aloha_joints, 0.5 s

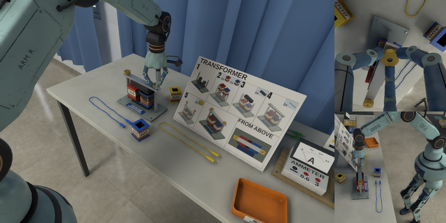R joints 10 39 76 2 58 -164, 578 -106 965, 0 1 -100, -89 45 0, 23, tips 0 -20 145, 17 10 145, -17 9 145. Torso joints 288. Base. Camera -102 -390 1423, 73 24 -63, 36 -93 5
[0.181, 0.682, 1.326, 0.033, 1.012, -2.871, 0.16, 0.000, -0.020, 0.145, 0.017, 0.010, 0.145, -0.017, 0.009, 0.145, 0.288, 0.000, 0.000, 0.000]

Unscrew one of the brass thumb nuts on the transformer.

[0.183, 0.676, 1.330, 0.034, 1.009, -2.937, 0.06, 0.000, -0.007, 0.139, 0.002, -0.003, 0.135, 0.000, 0.000, 0.136, 0.288, 0.000, 0.000, 0.000]
